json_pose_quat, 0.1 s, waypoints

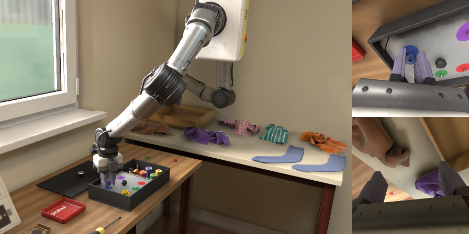R 291 -312 197, 0 0 -100, -62 -78 -1, 94. L 318 453 66, 0 0 -100, -67 -74 0, 19. Base. Camera -171 1535 638, 22 -94 -26, -97 -24 6
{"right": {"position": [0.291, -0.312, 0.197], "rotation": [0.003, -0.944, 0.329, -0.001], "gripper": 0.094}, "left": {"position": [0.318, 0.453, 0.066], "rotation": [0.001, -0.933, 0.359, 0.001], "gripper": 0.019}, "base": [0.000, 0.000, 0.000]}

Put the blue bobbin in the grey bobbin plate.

{"right": {"rotation": [0.007, -0.945, 0.327, -0.007]}, "left": {"position": [0.318, 0.453, 0.054], "rotation": [-0.002, -0.932, 0.361, -0.001], "gripper": 0.000}}
